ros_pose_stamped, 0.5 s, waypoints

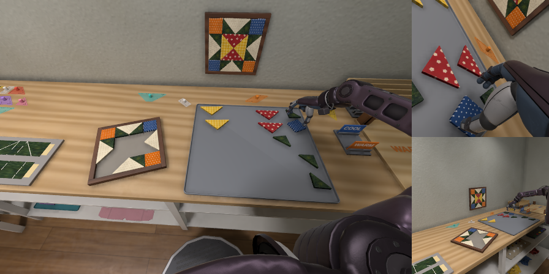R 453 -505 62, -1 1 -100, 99 15 -1, 62, tips 13 2 104, 20 77 106, 5 77 105, -8 34 55, -17 33 50. Base. Head -17 52. Camera 122 -26 517, 59 -18 -78, -29 -96 0
pose: {position: {x: 0.4534, y: -0.5046, z: 0.0622}, orientation: {x: -0.652, y: -0.758, z: 0.000, w: 0.005}}
gripper: {position: 0.0615}
thumb: {thumb_x: 0.0125, thumb_y: 0.0025, thumb_z: 0.1043}
index: {index_x: 0.0200, index_y: 0.0766, index_z: 0.1056}
middle: {middle_x: 0.0050, middle_y: 0.0766, middle_z: 0.1050}
ring: {ring_x: -0.0080, ring_y: 0.0338, ring_z: 0.0551}
little: {little_x: -0.0175, little_y: 0.0328, little_z: 0.0498}
base: {forward: 0.0000, left: 0.0000, turn_left: 0.000}
head: {pan: -0.299, tilt: 0.900}

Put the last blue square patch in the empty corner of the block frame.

pose: {position: {x: 0.4500, y: -0.5271, z: 0.0389}, orientation: {x: -0.674, y: -0.738, z: 0.000, w: 0.003}}
gripper: {position: 0.0619}
thumb: {thumb_x: 0.0127, thumb_y: 0.0022, thumb_z: 0.1043}
index: {index_x: 0.0200, index_y: 0.0768, index_z: 0.1056}
middle: {middle_x: 0.0050, middle_y: 0.0768, middle_z: 0.1050}
ring: {ring_x: -0.0080, ring_y: 0.0337, ring_z: 0.0547}
little: {little_x: -0.0177, little_y: 0.0328, little_z: 0.0496}
base: {forward: 0.0000, left: 0.0002, turn_left: 0.000}
